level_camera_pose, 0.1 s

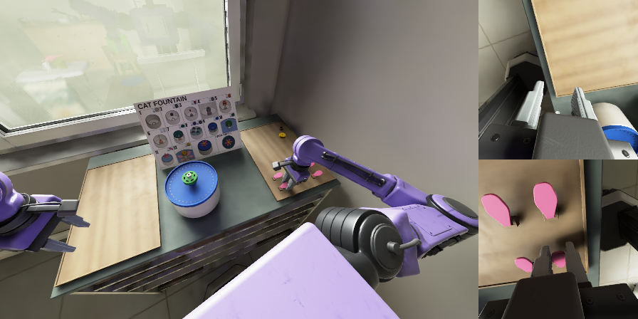R 203 580 352, -9 100 -3, 36 1 -93, 23. L -401 415 106, 0 100 0, 2 0 100, 44. Base. Head -32 50. Camera 612, 0 77 64, 100 0 0
R551645338491600497536501407023 L400604277500600500502500600044 B500500500 E500500

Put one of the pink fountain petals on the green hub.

R551645338491600497537501407013
